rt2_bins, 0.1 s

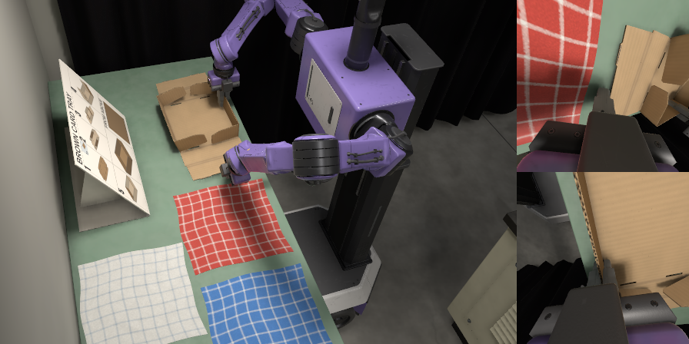R 317 -317 35, 0 0 -100, 100 3 0, 6. L 384 -13 17, 1 -50 -87, 3 -87 50, 0. Base. Camera 706 937 1185, -26 -60 -75, -94 33 7

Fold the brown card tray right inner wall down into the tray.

0 128 128 133 128 128 128 254 128 128 128 128 128 128 255 128 128 128
